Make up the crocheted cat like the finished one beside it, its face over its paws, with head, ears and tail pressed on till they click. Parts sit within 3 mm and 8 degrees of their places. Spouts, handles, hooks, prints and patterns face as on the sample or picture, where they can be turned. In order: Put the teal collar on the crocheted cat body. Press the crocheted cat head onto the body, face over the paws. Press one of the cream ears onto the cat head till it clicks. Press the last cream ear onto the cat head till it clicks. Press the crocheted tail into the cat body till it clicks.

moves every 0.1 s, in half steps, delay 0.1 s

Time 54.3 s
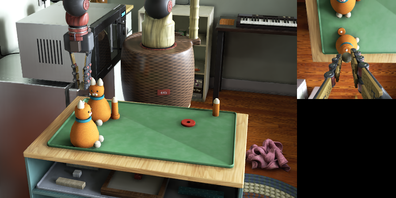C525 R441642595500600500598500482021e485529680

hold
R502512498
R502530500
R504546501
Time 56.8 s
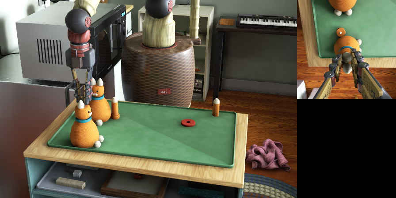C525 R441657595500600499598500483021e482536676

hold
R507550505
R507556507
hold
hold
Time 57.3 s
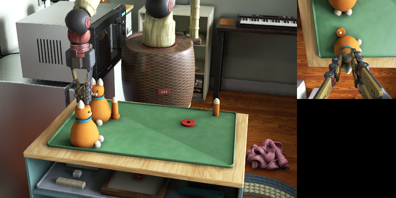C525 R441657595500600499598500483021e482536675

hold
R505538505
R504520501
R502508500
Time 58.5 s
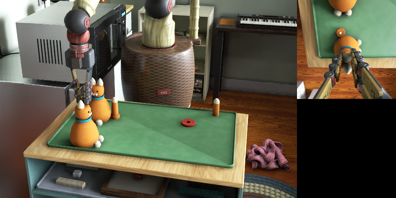C525 R441657595501600500598499483021e482535676

hold
R502508498500500502519
R502504498
hold
hold
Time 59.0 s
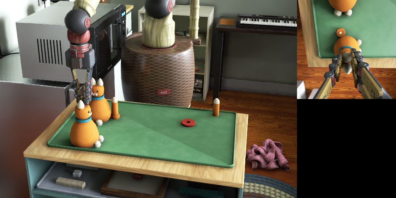C525 R441657595500600500598500483021e482535676

hold
R504500501
hold
hold
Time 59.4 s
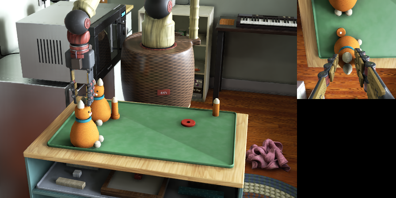C525 R441657595500600500598500483040e483535676

hold
hold
R502478498
R508454499
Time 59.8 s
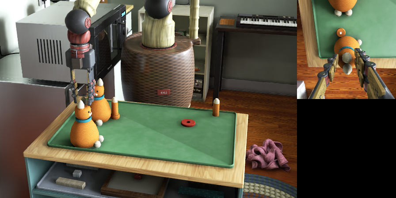C525 R441657595500600500598500483040e483535676

R535434510500498500500
R567438524502494500500
R592458534502492500500
R605486538502492500500
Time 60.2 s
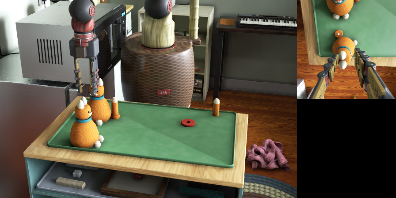C525 R447646597500600500599500484040e488528682

R609510541502492498500
R607518538500490498500
R607524538500490498500
R609524541502492500500
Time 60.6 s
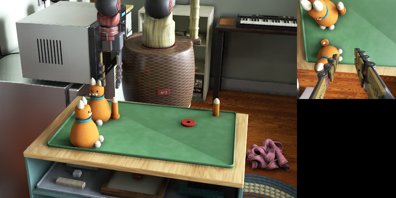C525 R468645606500600500600500490040e498521689

R611524541502492500500
R609524541500492498500
R609524541500492498500
R607524540502492498500
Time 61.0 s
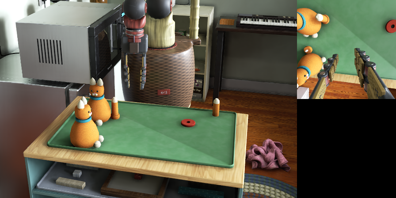C525 R490650614499600500600501497040e507517695

R609524539502490498500
R607524538500490498500
R609526541500492498500
R609524541500492498500
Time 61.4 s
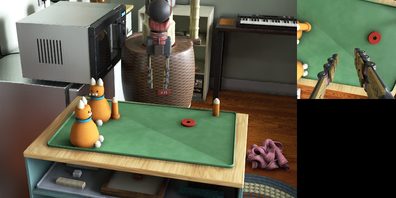C525 R511655623499600500600501503040e516516699

R609524539502492498500
R607524538502492498500
R607524538500492498500
R609526541500492498500
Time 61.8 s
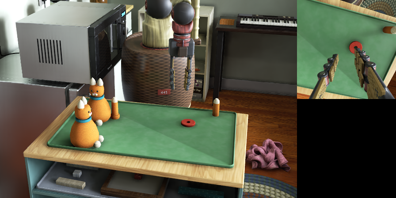C525 R533659632499600500600501509040e524516701

R609526541500492498500
R607528538500492498500
R605532536502490498500
R598536535503490496500
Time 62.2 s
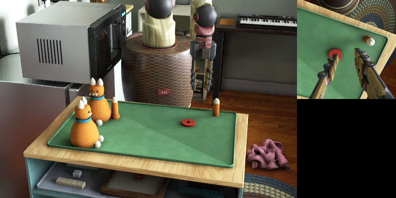C525 R554664640499600499599501514040e534517703

R575538525501492496500
R550538517500492498500
R525526506
R510512500
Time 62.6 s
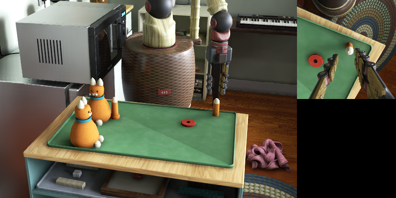C525 R570671647499600500598501521040e542521701

hold
hold
R502538500
R502572502
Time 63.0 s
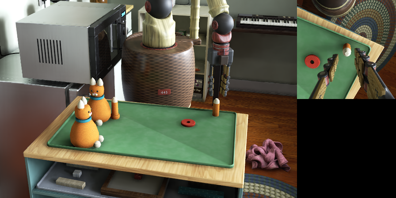C525 R571672647500600500598500522040e543522700

R502582502
R502558498
R502530498
hold
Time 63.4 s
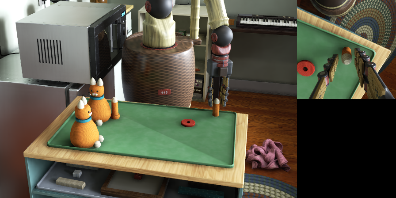C525 R571685647500600500598500522040e547529693

R502502498
hold
hold
hold
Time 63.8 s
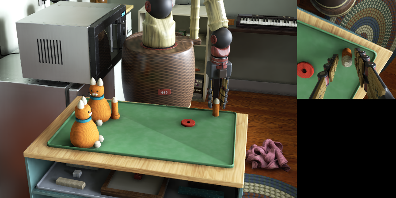C525 R571687647500600500598500522040e548529693

hold
R504504499
hold
hold
hold
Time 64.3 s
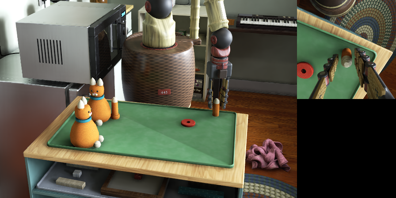C525 R571687647500600500598500522040e548530692

R502502498500500500473
hold
hold
R502500498
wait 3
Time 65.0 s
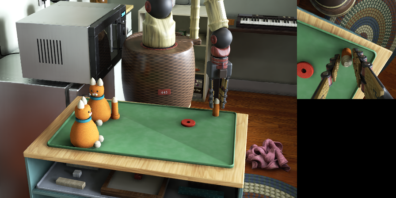C525 R571687647500600500598500522027e548529693

hold
hold
hold
hold
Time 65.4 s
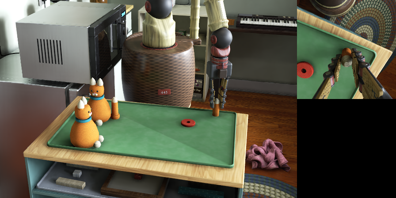C525 R571687647500600500598500522023e548529693

hold
hold
hold
R492486497
R477468492
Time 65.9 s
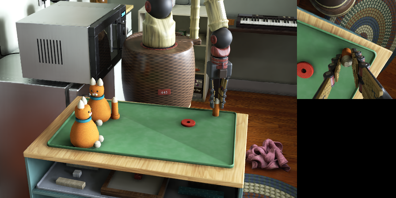C525 R571686647500600500598500522023e548529693

R446460481500498500500
R418470472500494500500
R400482469502492500500
R396490466502492502500
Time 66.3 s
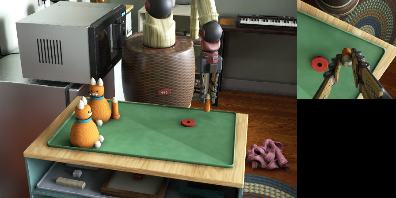C525 R558679644501600500597499524023e540525695

R396494466500492502500
R396494466500492502500
R394496468500494502500
R394496466499494504500
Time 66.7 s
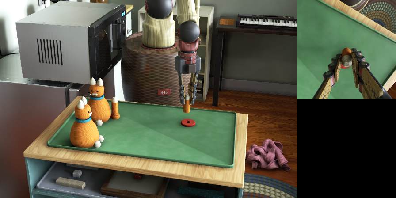C525 R536678637502600501596498530023e528523693

R394498466497492504500
R394496466497492504500
R394496466500492502500
R394496466500492502500
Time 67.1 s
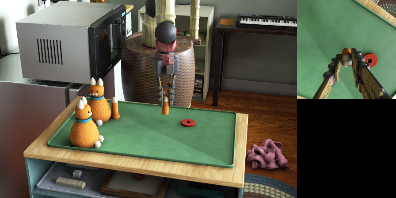C525 R514677631501600500594499534023e517523691

R396498466500492502500
R396498466500492502500
R394496466499492504500
R394498466499494504500
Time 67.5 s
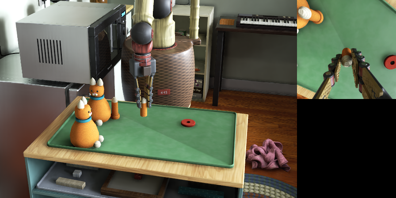C525 R492676625502600500592498540023e507525688

R394498466500494502500
R394498466500492502500
R394496466500492502500
R396496466500492502500
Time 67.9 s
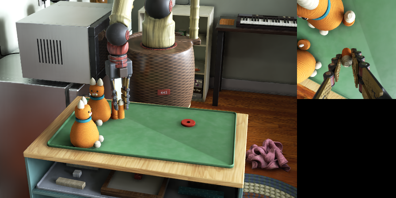C525 R470675618501600500590499544023e496528684

R396496466500492502500
R402496467500492502500
R419498474500492502500
R441498480500494502500
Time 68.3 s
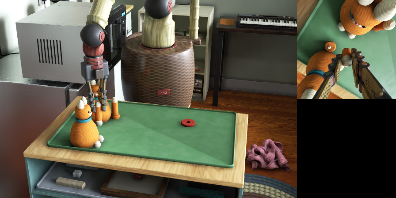C525 R449674612501600501587499549023e485533681

R471500489
R493500495
hold
R504502499500500502500
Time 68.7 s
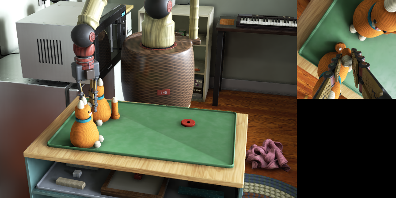C525 R443673610501600500586499551023e481535680

hold
hold
R489506492
R476512488
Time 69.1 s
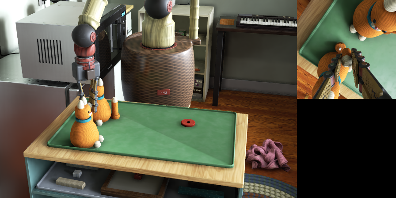C525 R443674610500600500586500551023e482535680

R474518487
R484518489
R495518495
R500516498
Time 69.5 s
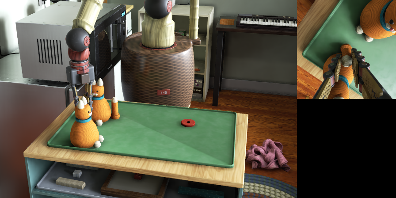C525 R438677608500600500586499551023e479539677

R502516500
R502514498
R502510498
hold
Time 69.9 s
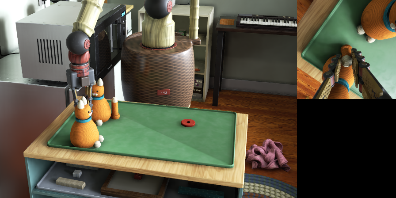C525 R438680608500600500586500551023e478541676

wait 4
R502500498
hold
hold
R502506498
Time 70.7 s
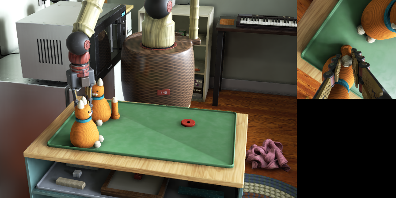C525 R438680608500600500586500551023e478541676

R502512498
R504516501
R504516501
R504516501
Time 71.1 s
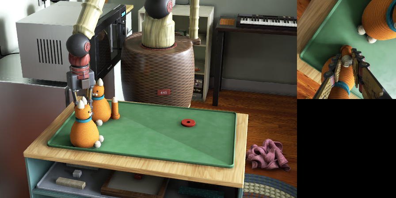C525 R438682608500600500586500551023e477542676

R504518503
R505524505
R505528505
R505530505
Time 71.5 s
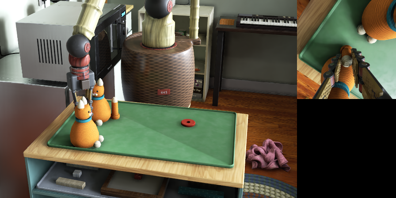C525 R438682608500600500586500551023e477543675

hold
hold
R504518503
R504508501
R502502500
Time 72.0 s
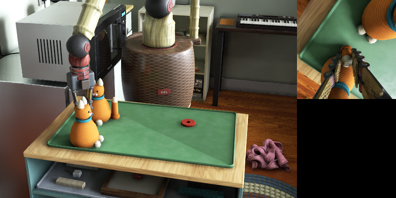C525 R438682608500600500586500551023e477543675

R502496500
R502494498
hold
hold
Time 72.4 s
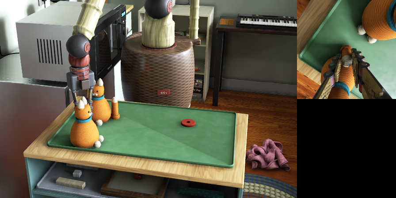C525 R438682608500600500586500551023e477542675

R502498498500500500515
hold
R502500498
hold
hold
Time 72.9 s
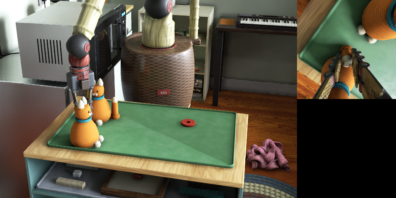C525 R438682608500600500586500551024e477542675

hold
hold
hold
hold
R502480502
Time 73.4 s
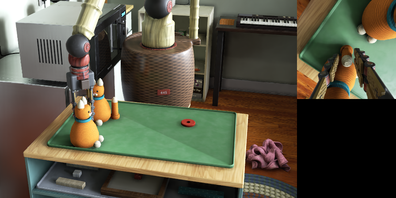C525 R438682608500600500586500551038e477542675

R501456504
R501426506
R502410511
R500398510
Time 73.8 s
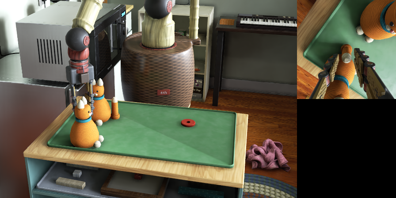C525 R438674609500600500586500551038e479537679

R500398510
R501402508
R501406506
R503422507
